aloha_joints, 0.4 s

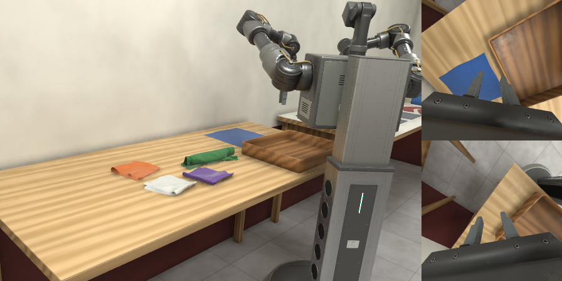R joints 120 19 -112 114 -68 21 93, 471 -139 1011, 0 0 -100, -100 0 0, 38. L joints 122 19 -114 114 -66 22 93, 470 142 1012, 0 0 -100, -100 0 0, 37. Torso joints 702. Base. Camera -1403 718 1346, 95 -12 -28, -10 -99 7
[2.124, 0.336, -1.997, 1.995, -1.149, 0.384, 1.626, 0.34, 2.098, 0.338, -1.955, 1.989, -1.187, 0.370, 1.622, 0.35, 0.702, 0.000, 0.000, 0.000]

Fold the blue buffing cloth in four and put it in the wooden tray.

[2.125, 0.337, -1.996, 1.998, -1.149, 0.383, 1.629, 0.34, 2.099, 0.339, -1.954, 1.993, -1.187, 0.369, 1.626, 0.35, 0.702, 0.029, 0.003, 0.244]
